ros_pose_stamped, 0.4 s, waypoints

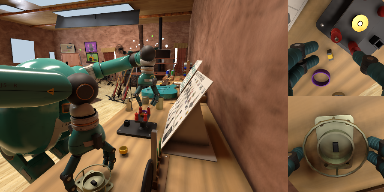R 453 -305 31, 0 1 -100, 36 93 1, 89, tips 0 -55 145, 12 51 147, -12 51 146. L 519 73 119, -2 -3 -100, -81 -58 3, 49, tips 0 33 144, 12 -33 147, -12 -33 147. Base. Camera 657 -566 328, -22 94 -26, 97 23 -1
right_pose: {position: {x: 0.4535, y: -0.3055, z: 0.0310}, orientation: {x: -0.181, y: -0.984, z: -0.004, w: 0.000}}
right_gripper: {position: 0.0890}
right_thumb: {thumb_x: 0.0000, thumb_y: -0.0549, thumb_z: 0.1455}
right_index: {index_x: 0.0115, index_y: 0.0510, index_z: 0.1467}
right_middle: {middle_x: -0.0115, middle_y: 0.0514, middle_z: 0.1463}
left_pose: {position: {x: 0.5186, y: 0.0726, z: 0.1188}, orientation: {x: 0.889, y: -0.458, z: 0.000, w: 0.017}}
left_gripper: {position: 0.0486}
left_thumb: {thumb_x: 0.0000, thumb_y: 0.0328, thumb_z: 0.1438}
left_index: {index_x: 0.0115, index_y: -0.0331, index_z: 0.1471}
left_middle: {middle_x: -0.0115, middle_y: -0.0327, middle_z: 0.1470}
base: {forward: 0.0000, left: 0.0000, turn_left: 0.000}

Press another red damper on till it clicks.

right_pose: {position: {x: 0.4551, y: -0.3054, z: 0.0307}, orientation: {x: -0.181, y: -0.984, z: -0.004, w: 0.001}}
right_gripper: {position: 0.0743}
right_thumb: {thumb_x: 0.0000, thumb_y: -0.0451, thumb_z: 0.1458}
right_index: {index_x: 0.0115, index_y: 0.0442, index_z: 0.1470}
right_middle: {middle_x: -0.0115, middle_y: 0.0432, middle_z: 0.1465}
left_pose: {position: {x: 0.5398, y: 0.0744, z: 0.1336}, orientation: {x: 0.890, y: -0.456, z: 0.000, w: 0.002}}
left_gripper: {position: 0.0520}
left_thumb: {thumb_x: 0.0000, thumb_y: 0.0358, thumb_z: 0.1467}
left_index: {index_x: 0.0115, index_y: -0.0332, index_z: 0.1471}
left_middle: {middle_x: -0.0115, middle_y: -0.0328, middle_z: 0.1469}
